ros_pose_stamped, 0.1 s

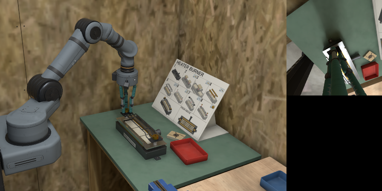R 561 227 103, 0 1 -100, 97 24 0, 24. Base. Camera -110 -1090 826, 46 79 -40, 87 -49 3
pose: {position: {x: 0.5610, y: 0.2271, z: 0.1031}, orientation: {x: -0.617, y: -0.787, z: -0.003, w: 0.001}}
gripper: {position: 0.0241}
base: {forward: 0.0000, left: 0.0000, turn_left: 0.000}

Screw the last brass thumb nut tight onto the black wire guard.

pose: {position: {x: 0.5620, y: 0.2274, z: 0.1036}, orientation: {x: -0.795, y: -0.606, z: -0.003, w: 0.000}}
gripper: {position: 0.0154}
